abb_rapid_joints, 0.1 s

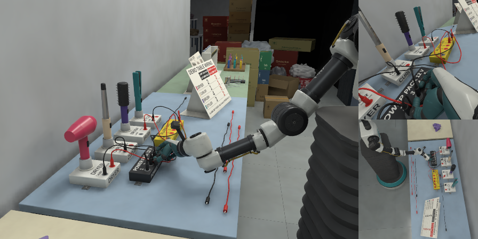R joints 32 -5 35 -78 -39 158, 672 -239 842, 80 6 -60, 8 -100 1, 13, tips 17 27 106, 17 66 108, 6 44 73, -10 40 66, -21 39 59. Torso joints 415. Base. Camera 525 799 1379, 4 -94 -34, -100 -5 0
MoveAbsJ [31.6,-4.9,35.1,-78.5,-39.0,158.5], vmax, fine, tool0;
g_MoveTo 12.8;
Set_thumb [17.3,27.3,105.9];
Set_index [17.3,66.3,107.7];
Set_middle [6.5,44.0,72.7];
Set_ring [-10.0,40.2,65.6];
Set_little [-21.5,38.8,59.1];
Set_torso [414.6];
Set_base [0.0,0.0,0.0];

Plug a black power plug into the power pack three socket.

MoveAbsJ [31.0,-4.7,37.0,-76.0,-38.0,155.0], vmax, fine, tool0;
g_MoveTo 14.3;
Set_thumb [13.2,25.5,106.9];
Set_index [17.3,65.2,107.7];
Set_middle [6.5,43.9,74.4];
Set_ring [-10.0,40.2,66.3];
Set_little [-21.2,38.8,59.2];
